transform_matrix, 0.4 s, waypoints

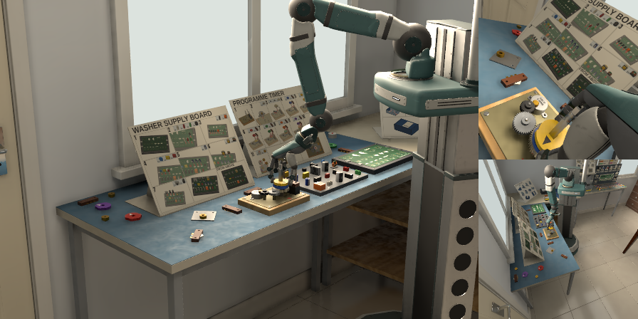R 428 -132 856, 13 18 -98, 76 -65 -1, 30, tips 15 16 124, 15 76 125, 6 45 63. Base. Camera 1108 1939 1625, -24 -92 -31, -97 25 -1
matrix: 0.633 0.763 0.132 0.428 0.742 -0.646 0.178 -0.132 0.221 -0.015 -0.975 0.856; gripper: 0.030; thumb: 0.015 0.016 0.124; index: 0.015 0.076 0.125; middle: 0.006 0.045 0.063
base: 0.000 0.000 0.000

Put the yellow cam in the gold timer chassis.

matrix: 0.629 0.764 0.141 0.428 0.743 -0.645 0.179 -0.132 0.228 -0.008 -0.974 0.856; gripper: 0.038; thumb: 0.015 0.011 0.124; index: 0.015 0.083 0.125; middle: 0.006 0.043 0.070
